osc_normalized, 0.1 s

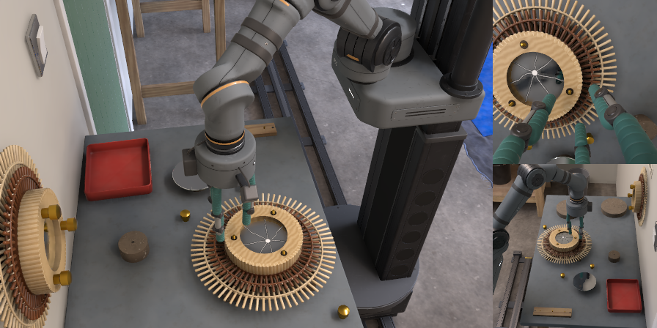R 477 380 129, 0 0 -100, 49 87 0, 55. Camera 544 1012 886, -12 -71 -69, -99 16 0

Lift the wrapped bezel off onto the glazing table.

[-0.004, 0.002, -0.016, 0.000, 0.000, 0.000, 0.13]
